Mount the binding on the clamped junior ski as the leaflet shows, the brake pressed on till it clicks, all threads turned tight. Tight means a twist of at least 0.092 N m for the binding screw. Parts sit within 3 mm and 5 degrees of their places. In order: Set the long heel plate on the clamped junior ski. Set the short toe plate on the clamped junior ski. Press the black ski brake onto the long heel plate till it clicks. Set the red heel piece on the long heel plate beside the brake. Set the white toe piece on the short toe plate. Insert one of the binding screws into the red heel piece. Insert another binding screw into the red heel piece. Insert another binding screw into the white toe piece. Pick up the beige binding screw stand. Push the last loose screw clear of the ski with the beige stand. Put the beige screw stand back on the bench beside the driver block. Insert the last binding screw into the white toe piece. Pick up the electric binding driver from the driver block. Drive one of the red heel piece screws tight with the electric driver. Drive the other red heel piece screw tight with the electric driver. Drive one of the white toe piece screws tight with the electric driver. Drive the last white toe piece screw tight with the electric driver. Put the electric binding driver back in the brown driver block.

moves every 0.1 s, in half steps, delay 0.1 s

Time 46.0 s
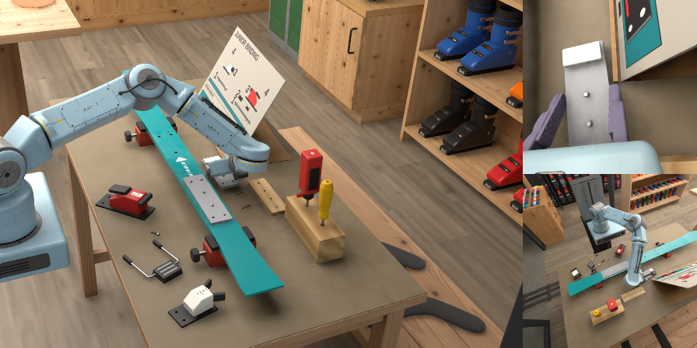C533 R490764659467564569590500543055e438689633

R500500500500500500490
R500500500500500500490
hold
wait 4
R500482500
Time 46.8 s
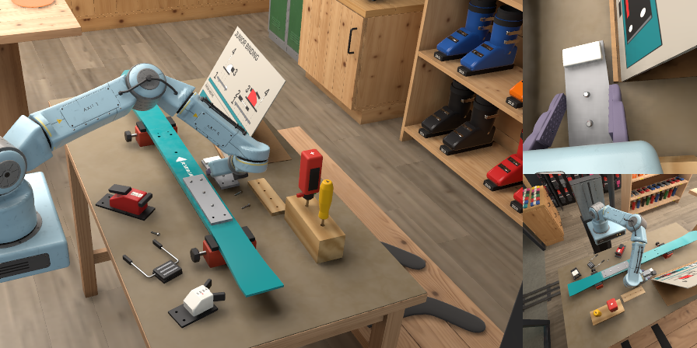C533 R490764659467564569590500543055e438689633

R500460500
R500434500
R499418498500502500500
R495404504500514500500
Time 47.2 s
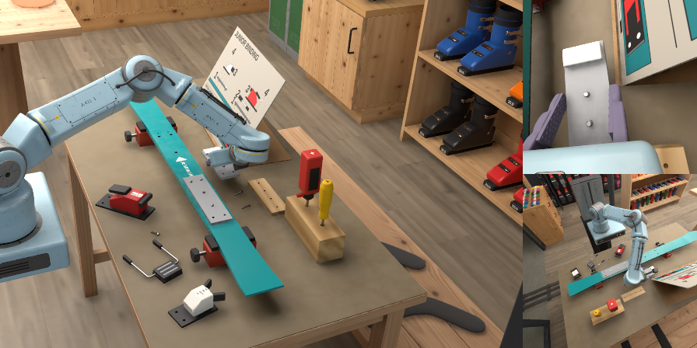C533 R490751659468564569591500542055e435680633

R490406510500528500500
R483436518500542500500
R480474520501554502500
R479496518501560502500
